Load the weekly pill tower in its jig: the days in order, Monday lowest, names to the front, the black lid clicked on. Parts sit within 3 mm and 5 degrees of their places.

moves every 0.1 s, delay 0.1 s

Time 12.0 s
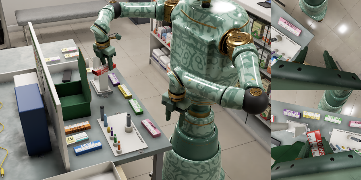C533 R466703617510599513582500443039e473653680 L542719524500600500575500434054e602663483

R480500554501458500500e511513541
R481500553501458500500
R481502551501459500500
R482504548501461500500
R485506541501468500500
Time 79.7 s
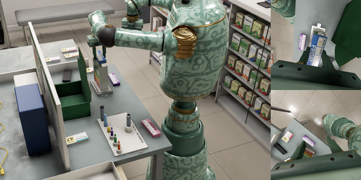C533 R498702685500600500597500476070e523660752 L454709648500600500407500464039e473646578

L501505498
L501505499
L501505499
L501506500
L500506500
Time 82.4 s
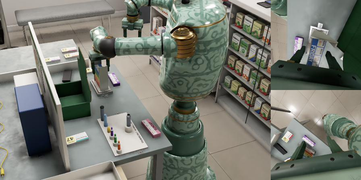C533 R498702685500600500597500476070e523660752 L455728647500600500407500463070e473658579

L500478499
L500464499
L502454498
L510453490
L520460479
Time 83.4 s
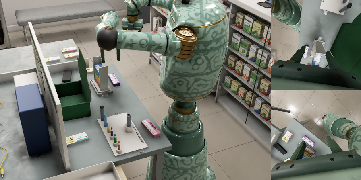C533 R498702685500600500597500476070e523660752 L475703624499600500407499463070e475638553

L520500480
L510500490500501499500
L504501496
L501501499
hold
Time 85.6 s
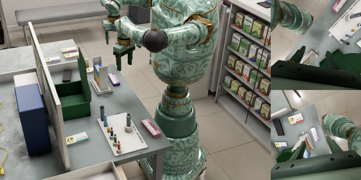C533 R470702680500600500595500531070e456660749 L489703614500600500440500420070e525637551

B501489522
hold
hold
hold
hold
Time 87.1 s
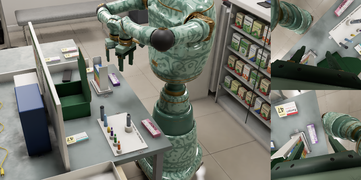C533 R477730671501600500594499534083e456682740 L490703613500600500443500418070e528637553

R504530497e511522500
R501515499e507511501
R501505500
hold
hold
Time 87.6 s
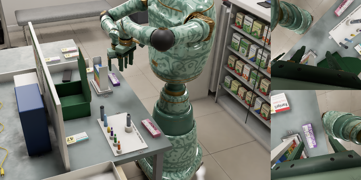C533 R478738671500600500594500534083e459688740 L490703614500600500443500418070e528637552

R496510499
R493522497
R494531497
R495534497
R497529498
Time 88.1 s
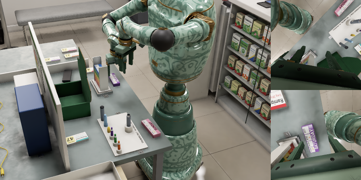C533 R475751669500600500594500534083e463694741 L490703614500600500443500418070e528637552

R499520500
R500510501
hold
hold
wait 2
R500500500500500500460 L506504490500502500490
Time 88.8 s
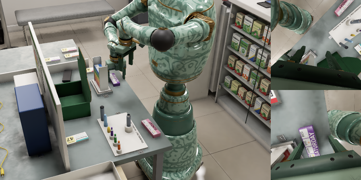C533 R475756669500600500594500534083e465697741 L490703614500600500443500418070e528637552

R500500500500500500460 L512509479500505500500
R501499499500500500460 L519514466500509500500
R501499499500500500460 L524518456500511500500
R501499500500500500490 L527520451500512500500
R501500500500500500490 L528521449500512500500
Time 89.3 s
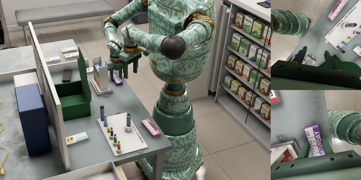C533 R475756669500600500594500534039e465697741 L498710597499600501432500427060e547646540

R500500500500500500490 L528521449500513500500
R500498500 L529522448499513499500
R500491501 L528523448499513499500
R500483501 L527526450499512500500
R500473500 L524530456499511500500
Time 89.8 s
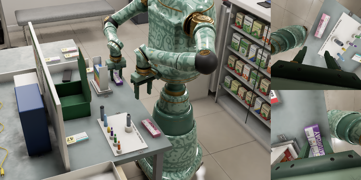C533 R475753669500600499594500534039e464695741 L514724567500600501415500447060e577654533

R500464500 L520532464499509500500
R500454500 L513529477500506500500
R500446500e480469492 L506523488500503500500
R501442500501500500500e480464491 L502513496
R500441500e480458490
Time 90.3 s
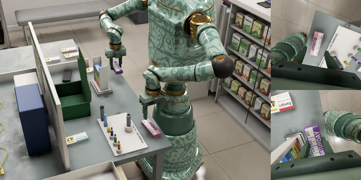C533 R475731669500600499594500534039e455681738 L520737555500600501411501455060e585658534

R495442495e482455487
R489448488e485459484
R477463474500499500500e490473476
R468481463500498500500 L500500500
R465494460
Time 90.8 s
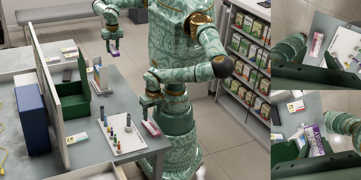C533 R468706661500600500594500535039e448664728 L520737555500600500411500455060e585658534

R468502464499499500500
R476508474499499501500
R485511484
R494508493
R498503498
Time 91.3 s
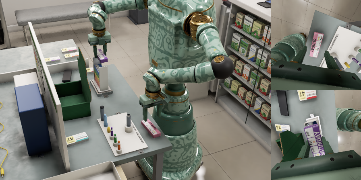C533 R455708647500600500593500536039e448667718 L520738555500600500411500455060e585658534

hold
hold
hold
R500502501
R500504502499500499500e502509502
R500505503
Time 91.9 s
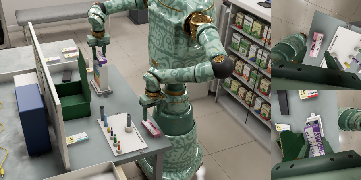C533 R454710647501600499593500536039e448668718 L520738555500600500411500455060e585658534

R500505503499500500500
R500504503499501500500
R499504503
R500505502499500500500
R500506501
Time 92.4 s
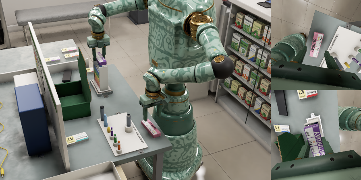C533 R454713649501600497593500536039e449672720 L520738555500600500411500455060e585658534

R500505500
R500505500
R501505500
R501506501
R500505501
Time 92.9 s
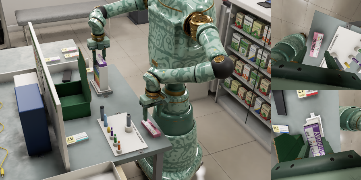C533 R454716649501600497593500536039e450674721 L520738555500600500411500455060e585658534

hold
R501500500
hold
hold
R500509500 L500510501
R500518500 L499522501
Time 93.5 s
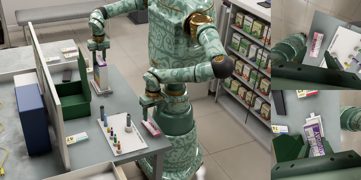C533 R454717649501600497593500536039e450675721 L520739556500600500411500455060e585659534

R500520500 L499530501
R500517500 L499532501
R500513500 L500528500
R501509500 L501520500
L501510500
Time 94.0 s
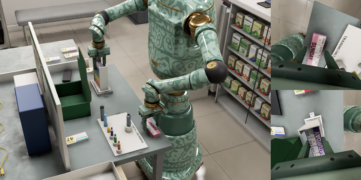C533 R454726649500600498593501536039e453681721 L520755556500600500411500455060e580665535

hold
hold
hold
R500500500500500500500
hold
hold
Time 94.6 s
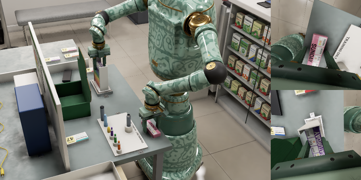C533 R454726648500600499593500536039e452681721 L520755556500600500411500455060e580665535

hold
R500500500500500500500
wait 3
R500500500500500500537 L500500500500500500460
L500500500500500500460
L500500500500500500460
L500500500500500500490
L500500501500500500490
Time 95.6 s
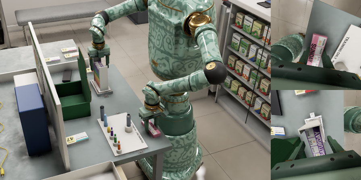C533 R454726648500600499593500536076e452681721 L520755556500600500411500455039e580665535

R501499501499500499500 L500500501500500500490
R501496501
R501488501
R501476500499500500500 L501498500
R500462500 L501490500
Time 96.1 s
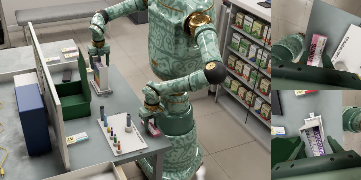C533 R454720649501600497593500536076e451677721 L520755556500600500411500455039e580665535

R497454505500501500500 L500480500
R487460520501503500500 L500469500
R476473535501506500500e498481532 L500460500
R468487545500507500500e504494541 L499449501
R463496548501508500500e507498542 L500442501
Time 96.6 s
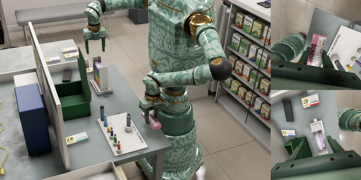C533 R445703661501600497596500529076e449665733 L520737556500600500411500455039e585658534

R457500544501508500500e507498533 L500439500
R452500536501508500500e506500522 L499440502
R446500526501508500500 L492443511
R442502517501508501500 L484451521500501500500
R442511509501508501500 L474469535
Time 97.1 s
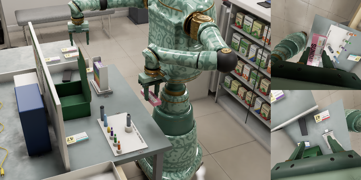C533 R418704679501600499599499515076e451664742 L517706560499600500410499456039e584649533

R447524504501507501500 L467487545500501499500
R460540502501505501500 L464496550
R475552501501503501500 L463499551501501500500
R488555501 L464500551501502501500
R496551500 L464500551
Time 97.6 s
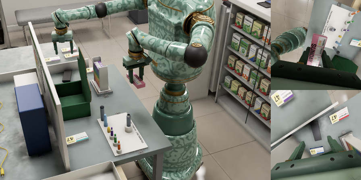C533 R400725681502600500600498506076e451674731 L498703586501600500409501458039e552646538

R500540498 L464500552500501501500
R500527498 L464500552500501501500
R501513499 L464500552501501501500
R501504500 L464499551501502501500
L464499551
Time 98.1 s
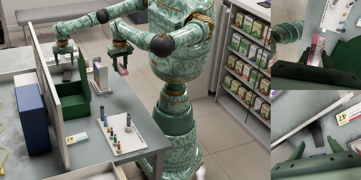C533 R400738681500600500600500507076e453680729 L480703613501600500408501460039e523643556

L463500552
L463501552501501501500
L464501551501502501500
L466502547
L470505542500501501500
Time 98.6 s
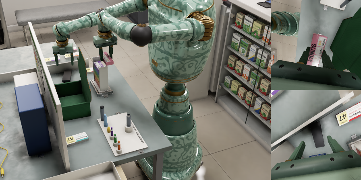C533 R400738681500600500600500507076e453680729 L459704642501600500407501462039e505644583

L478508531
L487509520
L494506509
hold
hold
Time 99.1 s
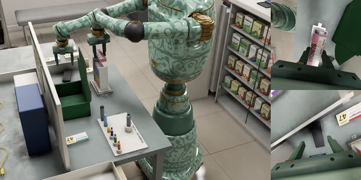C533 R400738680500600500600500507076e453680729 L454707649500600500407500463039e502647595

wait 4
R501499500
hold
hold
hold
L501501499
L501503498
L500504497
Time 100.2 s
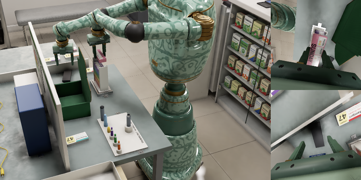C533 R400738681500600500600500507076e453680729 L454707649500600500407500463039e502648594

L500504497
L500504497
L501505497
L501505497
L501505498
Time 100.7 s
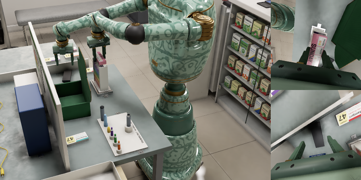C533 R400738681500600500600500507076e453680729 L454710647500600500407500462039e502650593

L500505499
L500505500
L501505500
L501505500
L501505500
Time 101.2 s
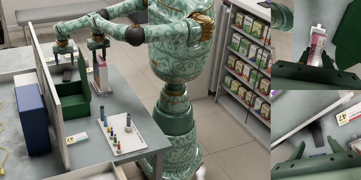C533 R400738681500600500600500507076e453680729 L454713647500600500407500463039e502652593

L500503500
L500501500
hold
hold
R503511497 L501506500
R505523495 L501512500
